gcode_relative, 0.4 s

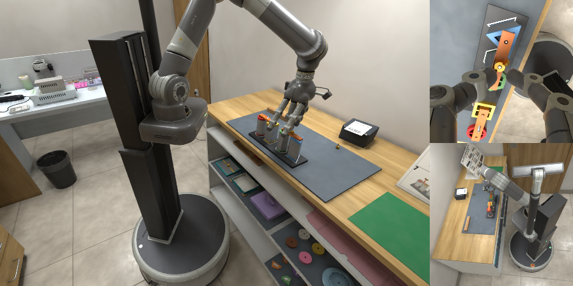R 533 84 177, -1 -3 -100, -56 -83 3, 10, tips 0 -18 176, 30 125 157, 0 16 179, -30 125 157. Base. Camera 406 -704 605, -20 79 -58, 97 23 -2

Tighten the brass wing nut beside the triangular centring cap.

G91 G1 X1.1 Y-0.6 Z0.0 A0.3 B0.4 C50.4 S10.9
